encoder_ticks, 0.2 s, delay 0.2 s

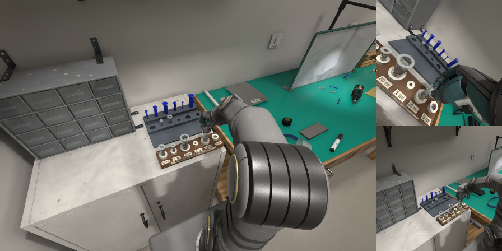R joints 32 -8 2 129 37 30 -57, 410 -130 95, 1 0 -100, 100 -2 1, 6, tips 13 31 103, 19 50 105, 6 51 105. Torso joints 538. Base. Head -24 46. Camera 10 127 603, 64 -28 -72, -41 -91 0
2409,1961,2066,3516,2464,2389,1402,6,13,31,103,19,50,105,6,51,105,538,0,0,2048,1774,2571

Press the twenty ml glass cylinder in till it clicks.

2414,1945,2072,3499,2429,2419,1444,21,12,21,105,20,55,105,6,55,106,537,0,0,2048,1774,2571
